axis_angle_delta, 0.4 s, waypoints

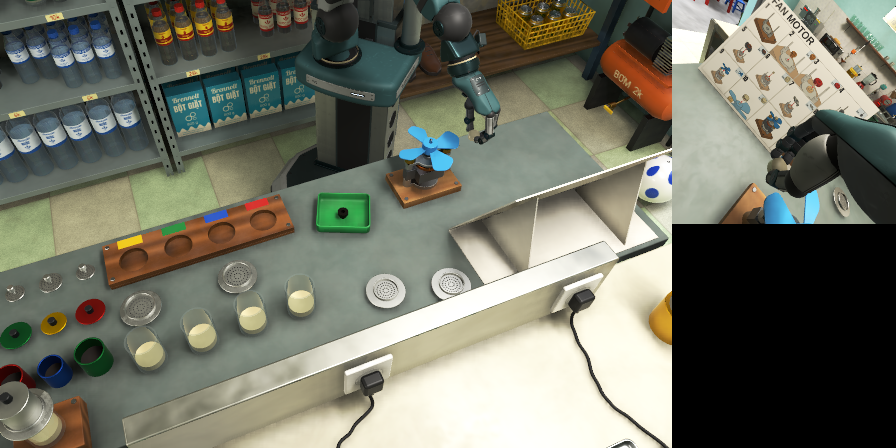R 339 460 959, 0 0 -100, 55 84 0, 16, tips 15 30 124, 25 59 126, 6 63 125. Base. Camera 1287 560 1784, -56 -26 -79, -42 91 0

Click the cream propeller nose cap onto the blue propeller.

position: 4.4 -7.0 2.2; rotation: -0.07 0.00 -1.00 8.4; gripper: 0.2; thumb: 0.4 2.7 -1.0; index: -0.3 -1.4 -0.5; middle: 0.0 -1.4 -0.6
base: 0.0 0.0 0.0
